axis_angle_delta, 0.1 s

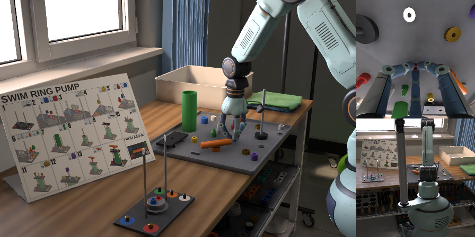R 364 -207 30, 0 0 -100, 61 79 0, 8, tips 0 -12 146, 11 6 146, -10 6 146. Base. Camera 119 1156 565, 30 -90 -32, -95 -31 0

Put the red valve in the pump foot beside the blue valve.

position: 0.1 0.4 3.6; gripper: 0.0; thumb: 0.0 0.8 -0.4; index: -0.9 -0.6 -0.5; middle: 1.0 -0.5 -0.6
base: 0.0 0.0 0.0
